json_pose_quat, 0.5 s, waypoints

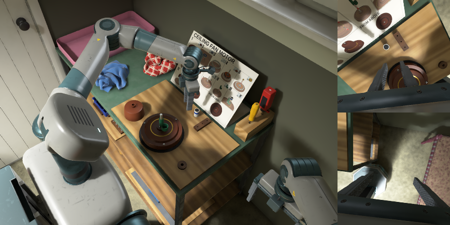R 448 -337 245, 0 0 -100, 0 -100 0, 128. L 617 220 135, -1 0 -100, -45 -89 1, 40. Base. Camera 27 -390 1075, 40 51 -76, 79 -62 0
{"right": {"position": [0.448, -0.337, 0.245], "rotation": [0.001, -1.000, 0.001, 0.000], "gripper": 0.128}, "left": {"position": [0.617, 0.220, 0.135], "rotation": [0.002, 0.972, -0.233, -0.006], "gripper": 0.040}, "base": [0.000, 0.000, 0.000]}

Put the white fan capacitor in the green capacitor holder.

{"right": {"position": [0.448, -0.336, 0.245]}, "left": {"position": [0.677, 0.214, 0.077], "rotation": [0.000, 0.988, -0.155, -0.001]}}
